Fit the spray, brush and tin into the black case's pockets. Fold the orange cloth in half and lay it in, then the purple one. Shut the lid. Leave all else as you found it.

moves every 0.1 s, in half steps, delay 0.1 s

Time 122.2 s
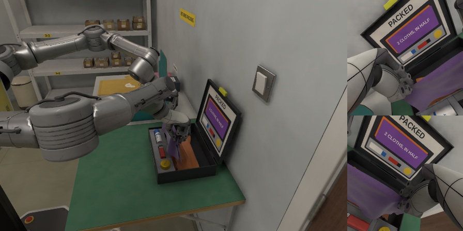C532 R508631419507600502598493521000t516536634i525551635m504552635r489547560e450557334 L498627464507600501403507479000t516462633i526451634m508451634r489453560e408560518

Rt502522492 Lt502481493
R500498500t502522492 L500498500t502481493
R512500502500498500500t502522492 L512502502500498500500t502481493
R524504505t502522492 L524508503t502481493
R524516505t502522492 L522522503t502481493
R516528503t502522492 L511532504t502481493
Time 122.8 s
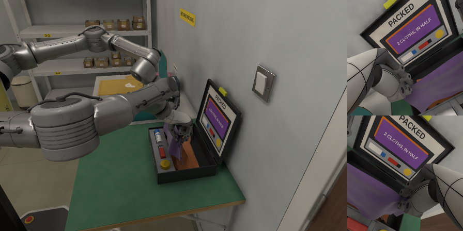C532 R511631420506600501597493522000t516536634i525551635m504552635r489547560e451559335 L501628464507600501403507478000t516462633i526451634m508451634r489453560e409561517

R500530500t502522492 L496532501t502481493
R488526498t502522492 L484528497t502481493
R486522498501500498500t502522492 L489524496501500496500t502481493
R492522498501500496500t502522492 L500522500502500494500t502481493
R506522500500500492500t502522492 L516526503503500490500t502481493
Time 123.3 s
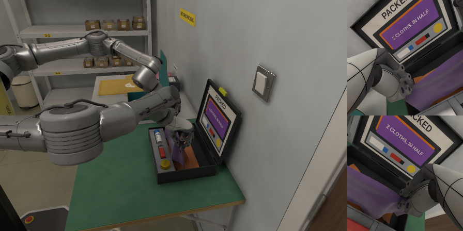C532 R511639420507600502597493522000t516536634i525551635m504552635r489547560e451563336 L502636464508600501403508478000t516462633i526451634m508451634r489453560e410566516

R518524503501500490500t502522492 L525528506504500489500t502481493
R525526506502500488500t502522492 L529530507502500486500t502481493
R527528506504500487500t502521492 L532534506502500486500t502481493
R527532506505500485500t502521492 L531540507502500486500t502481493
R529536507503500484500t502521492 L529542507504500487500t502481493
